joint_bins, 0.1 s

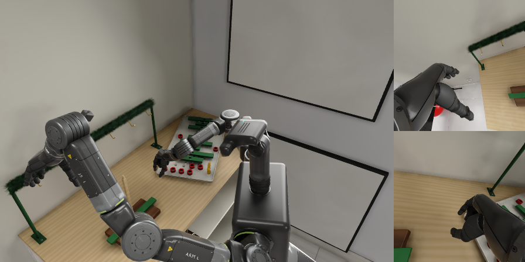R joints 92 67 -88 126 45 -78 115, 505 -273 82, 28 30 -91, 74 -68 1, 23, tips 15 20 125, 15 73 125, 7 43 74, -10 41 66, -22 38 59. L joints 125 15 -47 43 53 -110 18, 594 202 479, 0 0 -100, -100 0 0, 96, tips 15 12 123, 21 -106 124, 4 -106 125, -13 -107 122, -28 -104 102. Torso joints 216. Base. Camera 90 654 1031, 18 -79 -58, -98 -21 -2

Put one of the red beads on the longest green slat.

124 137 128 125 126 135 128 59 128 128 128 128 128 128 128 128 128 128 128 128 128 128 128 128 128 128 128 128 128 128 255 128 128 128 128 128 128 128 128 128 128 128 128 128 128 128 128 128 128 128
